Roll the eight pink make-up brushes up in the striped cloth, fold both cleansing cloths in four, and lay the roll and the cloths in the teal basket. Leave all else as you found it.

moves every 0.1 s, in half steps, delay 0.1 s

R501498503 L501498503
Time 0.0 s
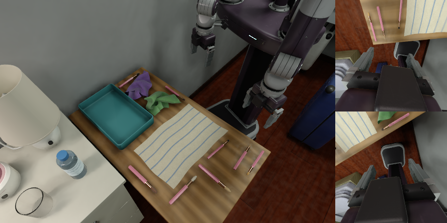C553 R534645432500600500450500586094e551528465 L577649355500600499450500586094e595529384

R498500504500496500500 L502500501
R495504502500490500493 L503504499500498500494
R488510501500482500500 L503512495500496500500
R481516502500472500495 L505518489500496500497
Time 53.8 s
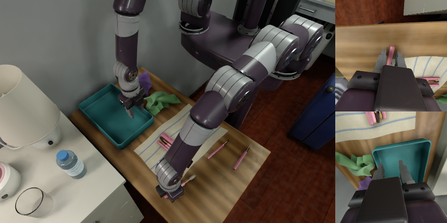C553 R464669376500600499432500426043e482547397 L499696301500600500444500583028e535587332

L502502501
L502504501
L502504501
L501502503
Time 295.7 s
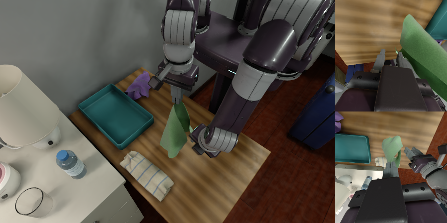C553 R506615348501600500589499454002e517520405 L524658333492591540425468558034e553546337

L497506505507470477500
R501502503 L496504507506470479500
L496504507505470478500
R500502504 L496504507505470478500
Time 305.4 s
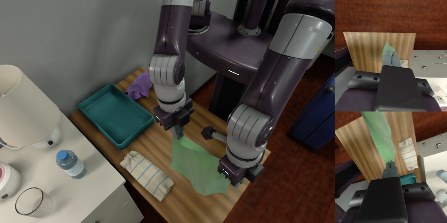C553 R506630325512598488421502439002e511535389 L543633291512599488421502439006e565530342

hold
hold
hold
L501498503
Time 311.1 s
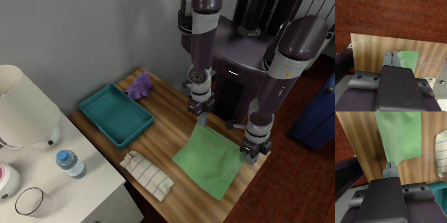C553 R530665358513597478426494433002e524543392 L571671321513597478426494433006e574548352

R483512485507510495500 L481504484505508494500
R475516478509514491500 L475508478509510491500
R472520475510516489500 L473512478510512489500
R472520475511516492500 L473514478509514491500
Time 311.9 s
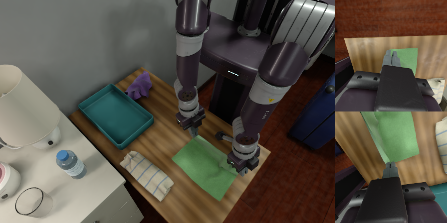C553 R521673349520597487414511449002e513552377 L562676313520597487417510445006e559553334

R474522476509518496500e479532485 L478518478509512496500
R473524478510518494500 L477518479509512496500
R475524478510516494500 L477518479509514496500
R478524482509518496500 L479520480509514496500
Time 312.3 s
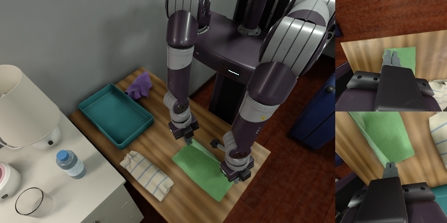C553 R515678342523597493409519463002e508559374 L556681307523597493412518455006e553558327

R479524483508518497500 L480522481511512496500
R478526482510518498500 L480522481511512496500
R478528482511518496500 L479522483510514498500
R479530483511520496500 L481524484512514499500
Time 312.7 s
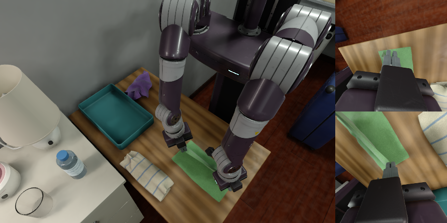C553 R511683339525597497406523475002e505568372 L552686303526597498409523464006e550565323

R481530484510520498500 L482524482512514499500
R482530487510518498500 L484524483510512498500
R487526491510512498500 L488520487507510499500
R491518496507508499500 L493512492504508500500
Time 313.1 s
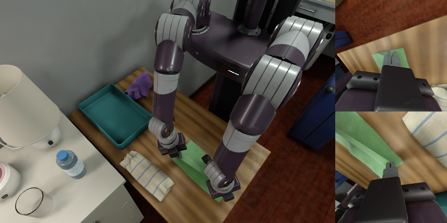C553 R507691334527596502404527491002e503578371 L548692299527596504407527476006e549573321

L497504496
L500498500500500500500
L502496501
R500500504
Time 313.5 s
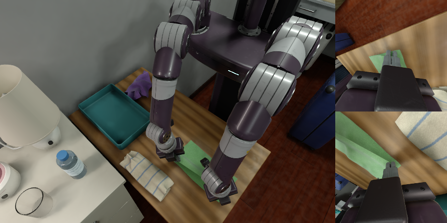C553 R507692334527596502404528493002e502580371 L547693298527596504406528478006e549575321

hold
hold
hold
hold
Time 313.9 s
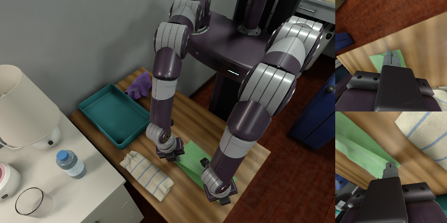C553 R507692334527596502404528493002e502580371 L547693298527596504407528478006e549575321

hold
hold
hold
hold
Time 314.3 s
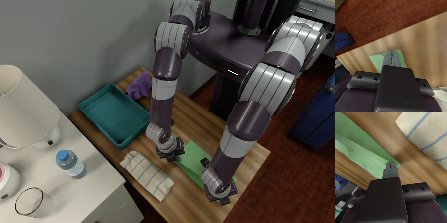C553 R507692334527596502404528493002e502580371 L547693298527596504406528478006e549575321

R500502504501500498500 L500500500501500498500
R500504504502502496500 L500502500504500497500
L500500500
R498500504
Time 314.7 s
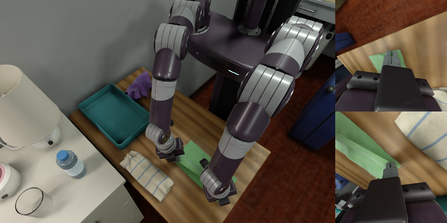C553 R507693334529596503405529494002e502581371 L547694298529596506407529478006e548576320

hold
hold
R501498503 L501498503
hold
hold
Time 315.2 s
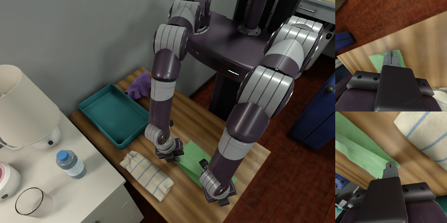C553 R507693334529596503405529494002e502582371 L547694298529596506407529479006e548576321

hold
R501498503 L501498503
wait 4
R498498504500500500516 L501496503500500500514
hold
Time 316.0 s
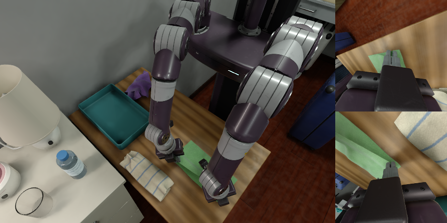C553 R507693333529596503405529494004e502582371 L547694298529596506407529478006e548576321

R501498503
hold
hold
hold
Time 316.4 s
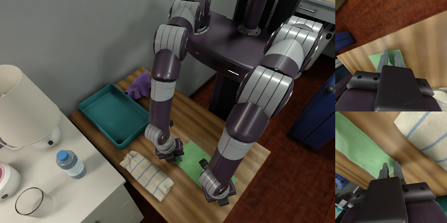C553 R507693334529596503405529494018e502582371 L547694298529596506407529478020e548576321

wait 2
R494492504500500500504 L496492498500502500504
R487484504499500502509 L494482495499502502509
R479474505500500504500 L487472495498506504500
R475464505500502509503 L481464497499510506503
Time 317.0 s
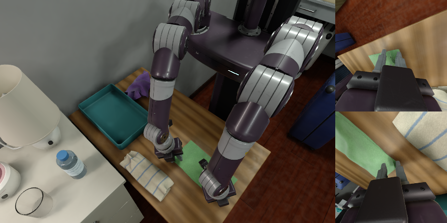C553 R505691334528596503404528494027e501579372 L546692297528596505406528480029e548574321

R473458509501506512500 L480460499499516511500
R477456515503510513500 L483460503500520513500
R479460523502512514500 L490464506502524514500
R483462529502514514500 L496468512503524513500
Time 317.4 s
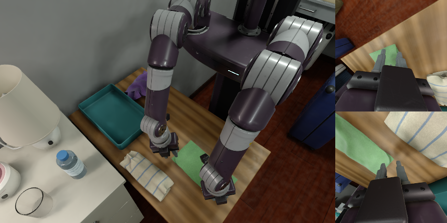C553 R499682336520598502402520500030e501568374 L542684297520598502402520492032e550565323

R484464532502516514500 L500470513503524513500
R486466533503516513503 L500474513503522513500
R489474526502512510500 L499480511504518511500
R493482519501506507500 L500486509503512508500
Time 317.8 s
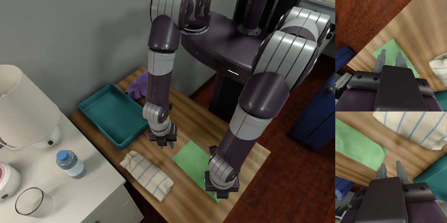C553 R496675342511599501401511511033e501558377 L542678299511599501401511510032e553558324

R496490512
R497496505502502501500
L499498502500500500500
hold
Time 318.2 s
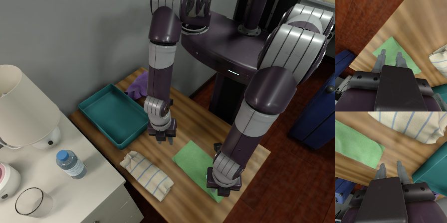C553 R495674344509600502401508514033e502557377 L542677299509600501401508514032e553557324

hold
hold
R495494518500504500500 L500498509500504500500
R487492534501508503500 L497500514499510502504
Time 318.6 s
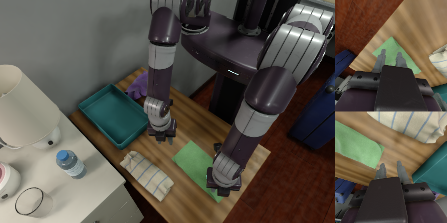C553 R494673345509600502401508515033e501556378 L541677300509600501401508515032e553556324

R477488558503514504500 L493502523500516504500
R470482577504520502500 L491504531500520504500
R466480586504522502500 L489506535500524504500
R465480588503522504500 L489506535500524504505
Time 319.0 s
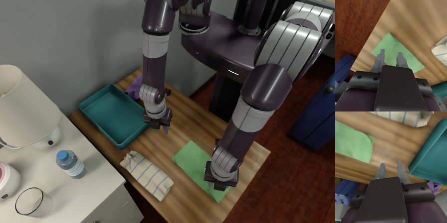C553 R488670362507600503405506530033e496549383 L539679306505600500405505531041e551556326

R465482588504522504500 L489506535500524504500
R467482588505522503500 L490504533500524504500
R468484587505522503500 L490506533502522505500
R468486587505522503500 L490508533502522505503
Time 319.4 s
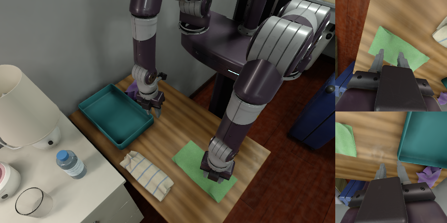C553 R481667378505600504410503543033e489543392 L537680312502600500411502545041e549556329

R468494589505520503500 L490512533500524504500
R470498590504518500500 L489516535501524503500
R470500590504518500500 L489522535501524503500
R470502590504520500500 L489528535499524502500
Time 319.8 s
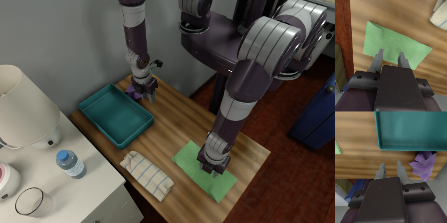C553 R473667399506600506418501557033e479541402 L534685320500600500422500562044e545558331

R471502588504520500500 L491536531500524500500
R473502585504518500500 L490540529500522500500
R477500564504514502500 L495536520
R483498543504510502500 L500526509499504502500
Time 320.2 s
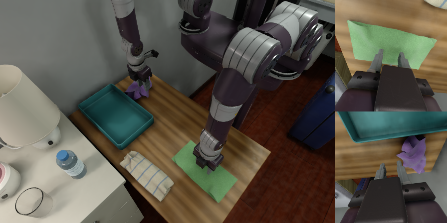C553 R469667414507600507425501566033e471541414 L532692325500600500430500572044e540565333

R492496521 L504514502
hold
L502500501500500500500
R500498500500500500500 L502498501
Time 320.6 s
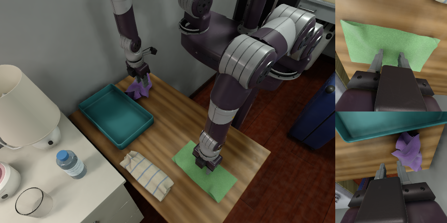C553 R467667417507599508426500568033e470541416 L532694325500600500430500572044e540567333

hold
hold
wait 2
R503498499
R504498497 L501498498
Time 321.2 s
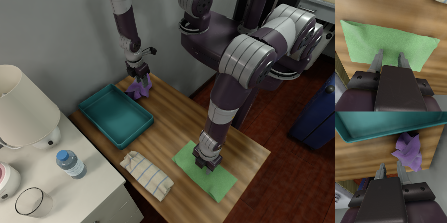C553 R467667417507599508426500568033e470541416 L532694325500600500430500572044e540567333

hold
R504500502 L503500499
hold
hold
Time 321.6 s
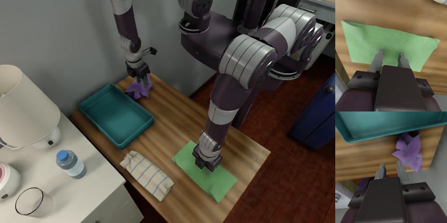C553 R468667417507599508426500568033e470541416 L532694325500600500430500572044e540567333

hold
L502502501
L502504501
L502504501
L502504501
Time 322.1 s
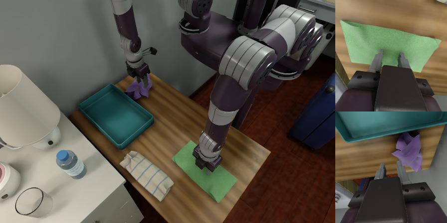C553 R468667417507599508426500568033e470541416 L533695325500600500430500572044e540568332

L502504501
L502504501
L502504501
L502504501500500500496
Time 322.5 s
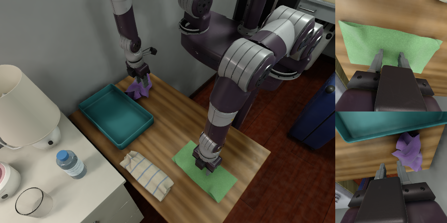C553 R468667417507599508426500568033e470541416 L533696325500600500430500572044e540570332

L502504501500500500494
L502504501500500500494
L502504501
L502504501500500500496
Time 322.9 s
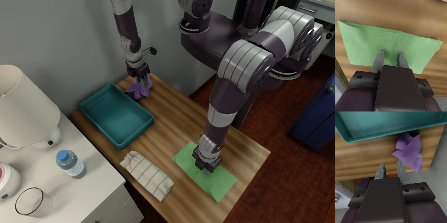C553 R468667417507599507426500568033e470541416 L532697325500600500430500572038e540570332

hold
hold
hold
L502504501500500500494
